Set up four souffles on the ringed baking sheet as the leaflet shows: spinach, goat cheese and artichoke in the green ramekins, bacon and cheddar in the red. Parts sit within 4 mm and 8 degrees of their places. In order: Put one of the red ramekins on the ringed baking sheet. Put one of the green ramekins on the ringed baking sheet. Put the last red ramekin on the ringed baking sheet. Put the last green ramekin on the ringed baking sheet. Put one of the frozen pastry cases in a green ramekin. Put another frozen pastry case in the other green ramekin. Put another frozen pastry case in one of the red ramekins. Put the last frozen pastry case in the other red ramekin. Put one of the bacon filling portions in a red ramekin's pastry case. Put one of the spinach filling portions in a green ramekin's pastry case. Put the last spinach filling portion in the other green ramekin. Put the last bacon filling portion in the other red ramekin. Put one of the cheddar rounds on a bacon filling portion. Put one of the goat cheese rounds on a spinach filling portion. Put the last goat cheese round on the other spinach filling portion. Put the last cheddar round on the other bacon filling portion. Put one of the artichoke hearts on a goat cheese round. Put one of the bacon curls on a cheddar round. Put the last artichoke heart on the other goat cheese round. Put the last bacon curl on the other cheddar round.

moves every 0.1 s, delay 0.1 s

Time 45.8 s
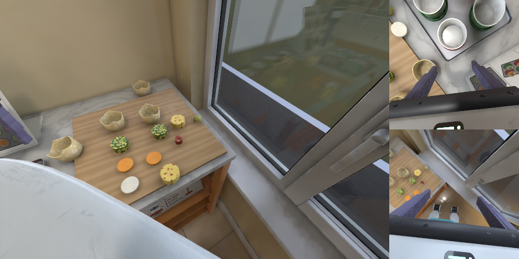C548 R545485291514594531591500458128e579467228 L370590323501600491401500488095e371521254 E525548

L531501545507496501500e500511531
L530500545507497501500
L530500546506497501500
L530500545506497501500
L530500545506497501500
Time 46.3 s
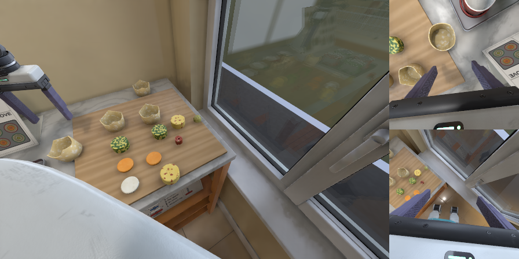C548 R545485291514594531591500458128e579467228 L386590348499600502402500482095e373528273 E525548

L530500545507497501500
L530500546507497501500
L530500546507497501500
L530500546506497501500
L530499545506497502500
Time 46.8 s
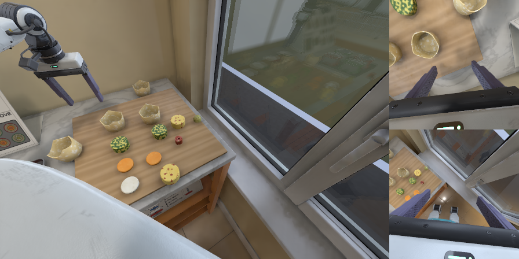C548 R545485291514594531591500458128e579467228 L403590373497599513403500476095e382538294 E525548

L530499545507497502500e526512535
L530500546507497502500e529507533
L529499546507497502500e533508533
L529500545506497502500e536506531
L529500545506497502500
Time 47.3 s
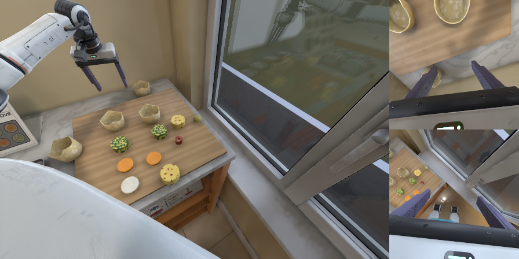C548 R545485291514594531591500458128e579467228 L419590398493597523405500470095e400543314 E525548

L529499546507497502500
L529501545507497502500
L527504543507497503500
L519511531505498503500
L510515518503499501500
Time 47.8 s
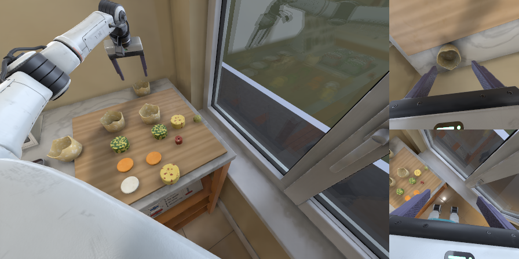C548 R545485291514594531591500458128e579466228 L434592420488594532406500465095e424542327 E525548

L502510509
hold
L500500501
hold
L500502500501500500497
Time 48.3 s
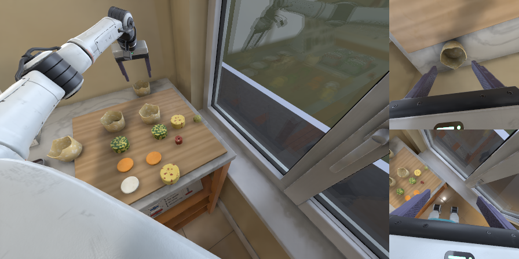C548 R545485291514594531591500458128e579467228 L435595422488594533407500464095e427542327 E525548

L500511500501500500496
L499520500
L499521501500500501497
L499516500
L500509500500500500497
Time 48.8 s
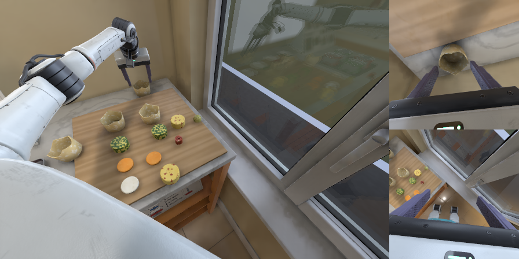C548 R545485291514594531591500458128e579467228 L435603422487593534407500464088e426546327 E525548

hold
L501500500500500500497
hold
L500500500500500500497
hold
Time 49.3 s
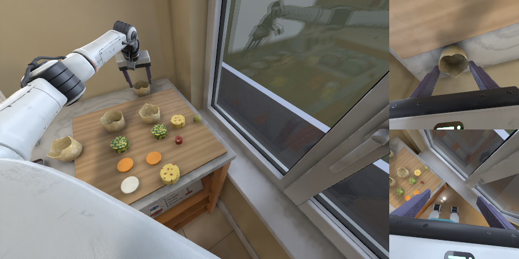C548 R545485291514594531591500458128e579467228 L435604422487593534407500464081e426546327 E525548

hold
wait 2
L500500500500500500497
L500500500500500500496
L500500500500500500509
L500500500500500500497
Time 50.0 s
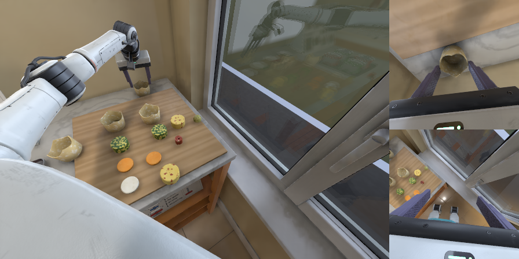C548 R545485291514594531591500458128e579467228 L435604422487593534407500464076e426546327 E525548

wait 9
L500500500500500500497
L500500500500500500496
L500500500500500500509
hold
L500500500500500500509
L500500500500500500497
L500500500500500500509
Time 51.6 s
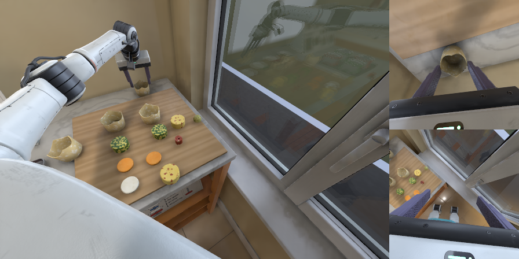C548 R545485291514594531591500458128e579467228 L435604422487593534407500464074e426546327 E525548

hold
hold
L500500500500500500497
L500500500500500500496
L500500500500500500509
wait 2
L500500500500500500497
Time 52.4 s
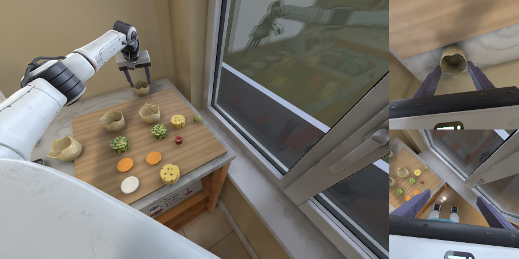C548 R545485291514594531591500458128e579467228 L435604422487593534407500464071e426546327 E525548

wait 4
L500500500500500500509
L500500500500500500509
L500500500500500500509
hold
hold
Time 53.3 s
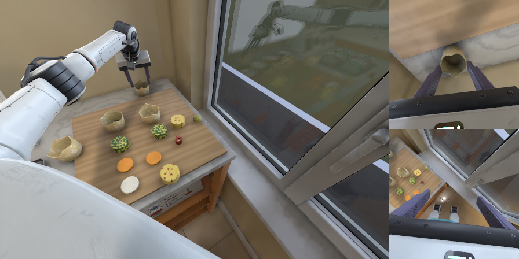C548 R545485291514594531591500458128e579467228 L435604422487593534407500464070e426546327 E525548

L500486500500500500509
L500472500
L500461500
L500458498500501500500
L499459492500504500500
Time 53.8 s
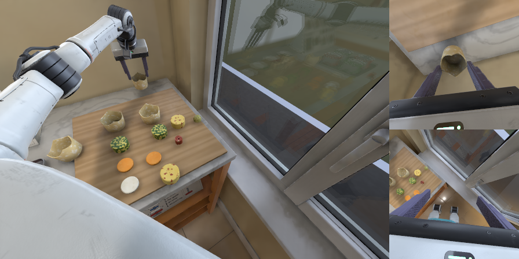C548 R545485291514594531591500458128e579467228 L435589422487593534406500465071e426540327 E525548

L497463485500507500500
L495477476499512500500
L495492467499516500500
L494500462499519500500
L494501461499519499500
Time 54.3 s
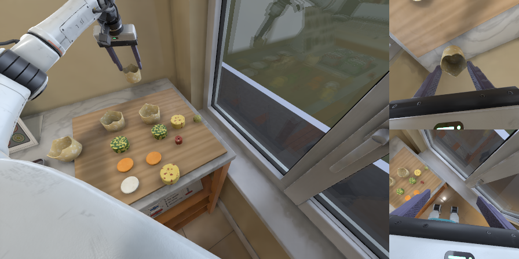C548 R545485291514594531591500458128e579467228 L432578408495593537401499488071e406540318 E525548

L494501461499519499500
L494501461499519500500
L495501461499519500500
L495501461499519499500
L494501461498519499500
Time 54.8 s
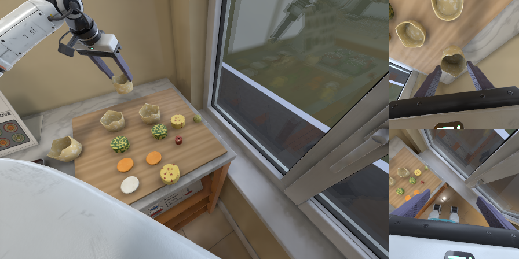C548 R545485291514594531591500458128e579467228 L429578387508593536403499524071e387539301 E525548

L494500462499519499500
L495500461499519500500
L495500460499519500500
L494501461499519500500
L493501461499519499500
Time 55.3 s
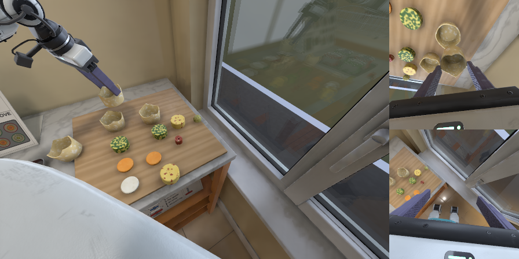C548 R545485291514594531591500458128e579467228 L426578365520593530417499556071e375532282 E525548

L494500461499519499500
L494500461499519500500
L494500461499519500500
L493500460499519500500e494496466
L493500460500518500500
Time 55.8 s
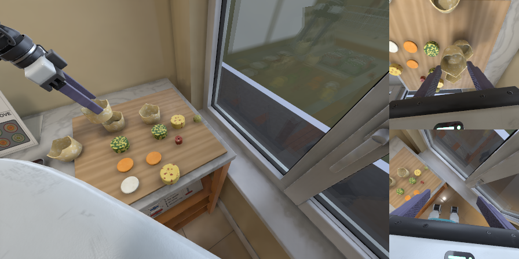C548 R545485291514594531591500458128e579467228 L423578344529593521443500582071e371526262 E525548

L493500461499518500500
L493500461499519500500
L493500460499519500500
L493500460499519500500
L493500462499518500500e502504476
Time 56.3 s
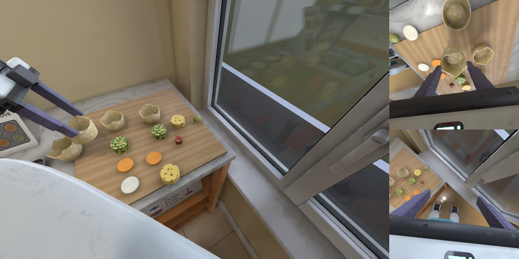C548 R545486291514594531591500458128e579467228 L419579322535593510475499597071e371525245 E525548

L494500470499514500500e502505482
L495500479499510500500e501505487
L498500489499506500500e500503494
Le500499498
L500500500
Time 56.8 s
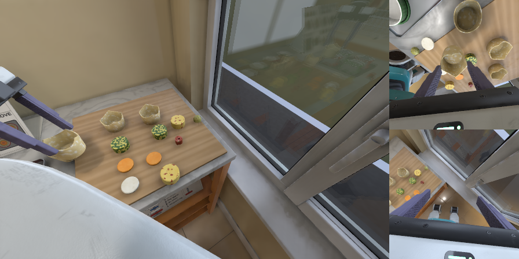C548 R545486291514594531591500458128e579467228 L417579312536593503491500600071e371528239 E525548

hold
B500500501
B500500509
B500500522
L499500500 B500500538
R499500500 L499500499 B500500551
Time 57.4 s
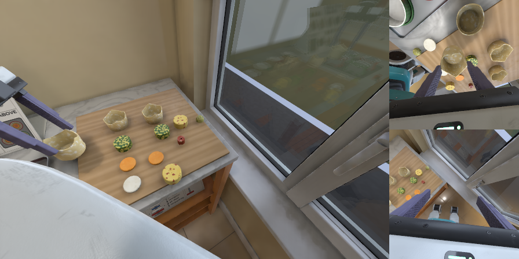C548 R545486291514594531591500458128e579467229 L417579312536593503491501600071e371528236 E525548

L499500499 B500500561
R499500500 B500500567
B500500569
B500500567
B500500561
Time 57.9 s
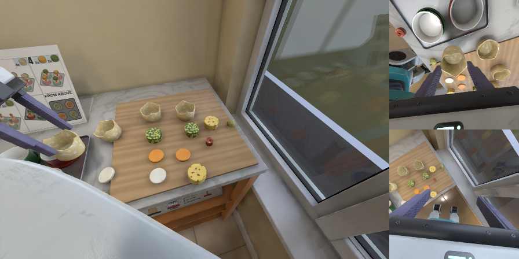C548 R545486291514594531591500458128e579467230 L417579312536593503491500600071e371528235 E525548

B500500551
B500500538
R501500500 B500500522
B500500508
L501500501
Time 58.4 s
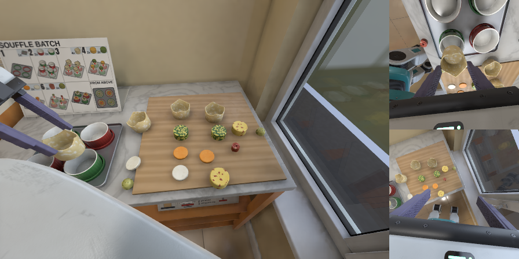C548 R545486291514594531591500458128e579467228 L417579312536593503491500600071e372528238 E525548

R501500500
hold
hold
L500513500
L500526499
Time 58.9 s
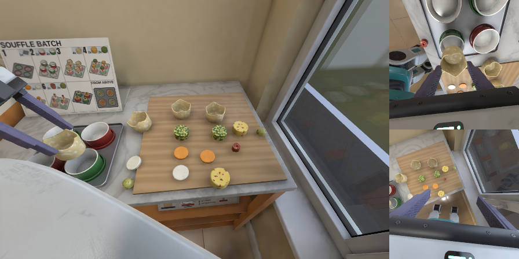C548 R545486291514594531591500458128e579467228 L417579312536593503491500600071e371528239 E525548

L499531499
L499531500
L500531500501499501500
L500528499
L499521499e500504501
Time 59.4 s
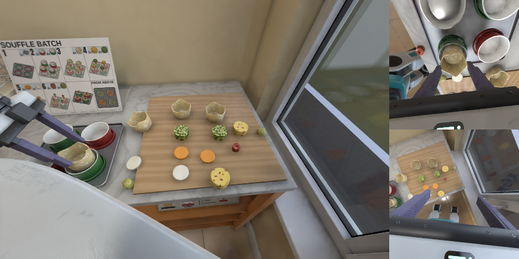C548 R545486291514594531591500458128e579467228 L417596312536593504490500600071e372528237 E525548

L499515500500500500518
L500508501
hold
hold
hold
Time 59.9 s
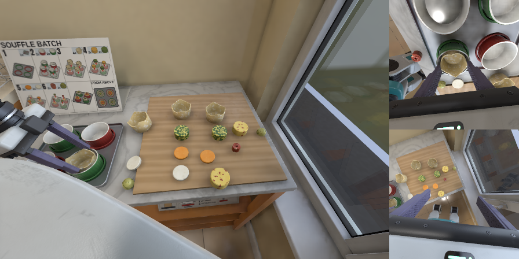C548 R545486291514594531591500458128e579467228 L417602312536593504490500600076e371529238 E525548

hold
hold
hold
L501486500
L503473503500500500506
L514472512500499502500
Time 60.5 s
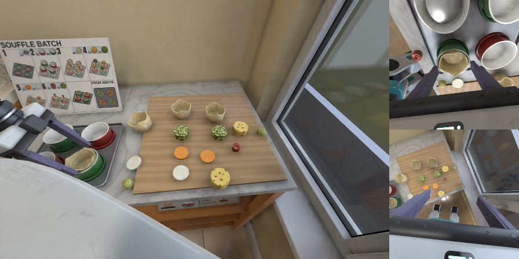C548 R545486291514594531591500458128e579467228 L417598312535593504490500600089e372528238 E525548

L526478523499499504500
L535489531499499505500e496503555
L539497534499499505500e500508563
L540500536500499505500e507509567
L540501536500499505500e514513568
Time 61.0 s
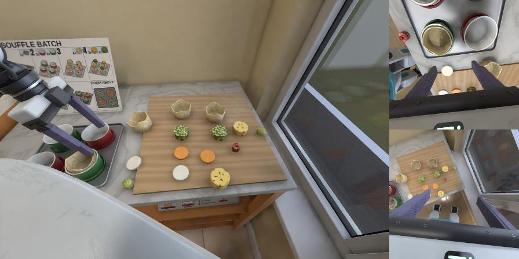C548 R545486291514594531591500458128e579467228 L433590326527596503488501599095e371530268 E525548

L541500535500499506500
L541500536500499506500
L541501536500499505500
L540501535500499505500
L540500535500499506500e544510550
